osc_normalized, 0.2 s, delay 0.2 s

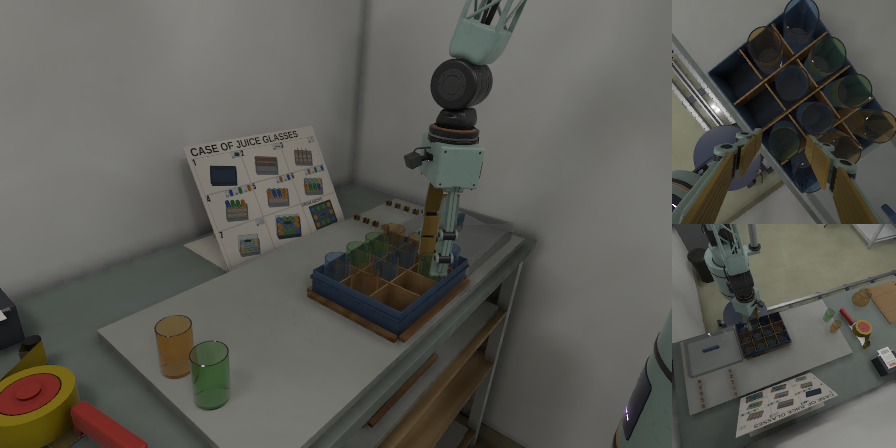R 537 25 952, 0 0 -100, 71 -71 0, 76. Camera 202 780 1363, 57 -72 -40, -77 -64 5

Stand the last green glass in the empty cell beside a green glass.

[0.045, 0.227, 0.079, 0.000, 0.000, 0.000, 0.13]
